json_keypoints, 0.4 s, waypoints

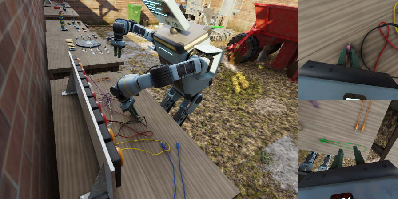R 385 -323 226, 8 2 -100, 42 -91 1, 32. L 440 173 16, -42 38 -82, 66 75 0, 12. Base. Camera 785 871 686, -43 -70 -57, -88 47 9
{"right": {"points": [375.7, -325.3, 345.9, 373.9, -299.1, 226.0, 395.6, -346.1, 226.6]}, "left": {"points": [490.4, 128.4, 114.5, 450.3, 185.6, 15.6, 428.8, 161.3, 15.6]}, "base": [0.0, 0.0, 0.000]}

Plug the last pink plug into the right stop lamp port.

{"right": {"points": [376.1, -325.1, 346.2, 374.3, -299.0, 226.2, 396.1, -346.0, 226.9]}, "left": {"points": [492.5, 125.3, 136.8, 448.3, 177.1, 37.5, 434.8, 161.9, 37.6]}, "base": [-0.1, 0.0, 0.000]}
